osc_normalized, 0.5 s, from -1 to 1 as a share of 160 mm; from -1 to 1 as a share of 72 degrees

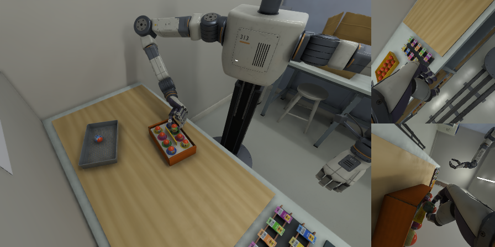R 432 -198 93, 90 21 -39, -22 97 0, 15, tips 14 26 125, 15 68 125, 7 45 65, -10 43 58, -22 41 52. L 392 399 139, -27 16 -95, -82 48 31, 18, tips 15 -30 124, 21 -63 126, 4 -63 125, -13 -64 122, -28 -66 109. Base. Camera 897 130 688, -61 -35 -71, -52 86 2

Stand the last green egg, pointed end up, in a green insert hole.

[0.002, 0.005, -0.087, -0.003, -0.003, -0.001, 1.00, 0.000, 0.000, 0.000, 0.000, 0.000, 0.000, 0.000, 0.000, 0.000, 0.000, 0.000, 0.000, 0.000, 0.000, 0.000, 0.000, 0.000, 0.000, 0.000, 0.000, 0.000, 0.62, 0.000, 0.000, 0.000, 0.000, 0.000, 0.000, 0.000, 0.000, 0.000, 0.000, 0.000, 0.000, 0.000, 0.000, 0.000, 0.000, 0.000, 0.000]
